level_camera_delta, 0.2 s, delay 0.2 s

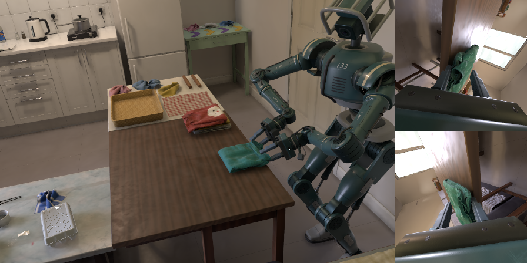R 198 841 1395, -83 42 -38, 41 90 10, 45. L 225 841 1276, -91 41 -3, -41 -91 -9, 45. Base. Camera 1656, -4 48 88, 100 9 0

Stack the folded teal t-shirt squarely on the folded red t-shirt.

R503510501499500500477 L503509500500499500477 B500500500
